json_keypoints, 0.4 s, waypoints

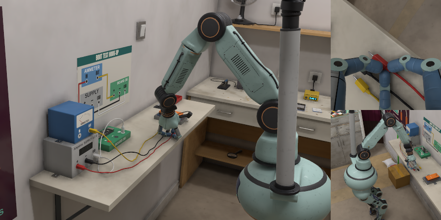R 415 -165 4, 1 -49 -87, -2 87 -49, 8, tips 0 -14 130, 11 5 132, -9 3 132. Base. Camera -105 1250 644, 35 -88 -33, -92 -39 7
{"arm": {"points": [413.4, -106.0, 108.4, 415.3, -177.5, 11.1, 414.6, -152.8, -2.9], "thumb": [0.0, -14.3, 129.7], "index": [11.2, 5.2, 131.6], "middle": [-9.3, 3.3, 132.2]}, "base": [0.0, 0.0, 0.000]}

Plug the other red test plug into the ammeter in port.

{"arm": {"points": [413.1, -107.5, 120.5, 414.9, -175.4, 21.0, 414.4, -158.0, 11.2], "thumb": [0.0, -10.8, 128.8], "index": [3.7, 2.2, 127.1], "middle": [-1.4, 0.9, 126.6]}}
